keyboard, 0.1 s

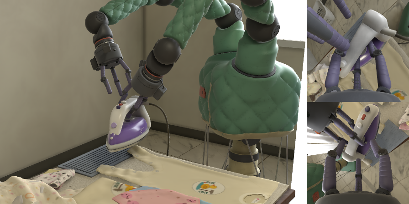R -102 351 1475, 34 81 -48, -80 -1 -59, 67. L -73 403 1445, -46 80 39, 75 12 65, 49. Camera 585, 0 26 97, 100 -1 0

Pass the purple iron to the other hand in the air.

R> d5 f10 s7 L> x10
